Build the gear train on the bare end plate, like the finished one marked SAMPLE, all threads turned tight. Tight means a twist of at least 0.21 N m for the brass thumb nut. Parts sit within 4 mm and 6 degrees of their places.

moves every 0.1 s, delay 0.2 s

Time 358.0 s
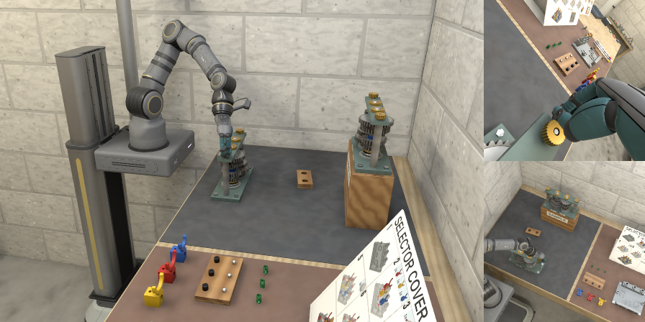C524 R487622538500600500495500400000t524547595i518548606m505549605e442547624

R500494501t491470505m500517500
Rt495483502m500511501
Rm500504500
hold
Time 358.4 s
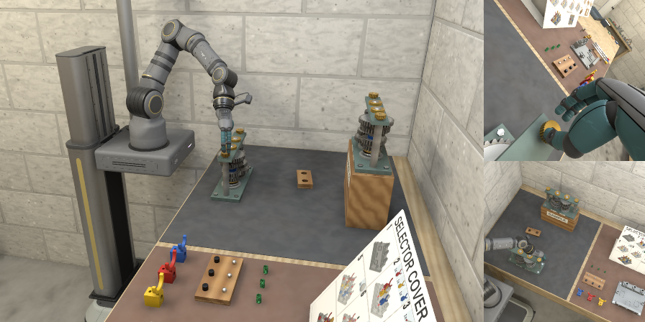C524 R488618539500600500496500400039t515514603i520566607m505565605e441547625

Ri500500499
Rt499501501i500499499
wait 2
R500501500
R498501500
R497502501
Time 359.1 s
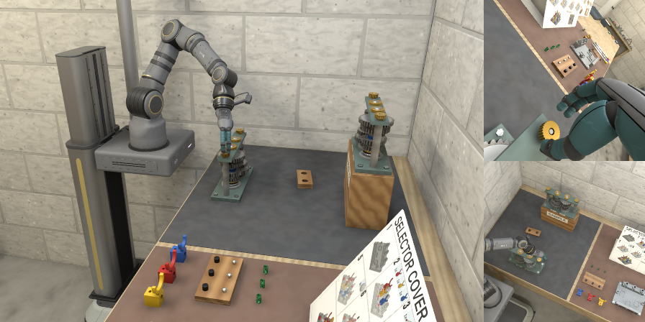C524 R487618539500600500496500400041t513513604i520566606m505566605e441547625

R497504501
R498506500
R499507499
R500507499
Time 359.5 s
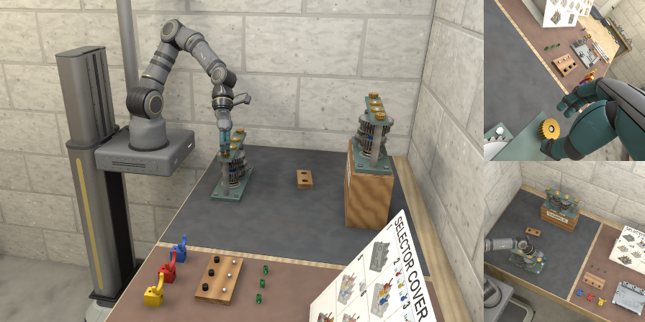C524 R487619539500600500496500400041t513513604i520566606m505566605e441547625

R500508499
R500508500
R500507499
hold
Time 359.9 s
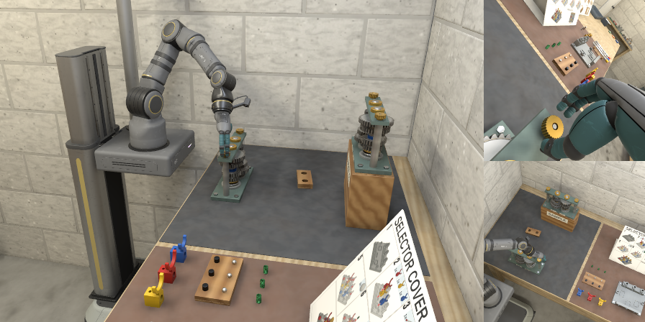C524 R486622539500600500496500400041t513513604i520566606m505566605e442547625

hold
hold
hold
R500499500t500504500i500495499m500496500
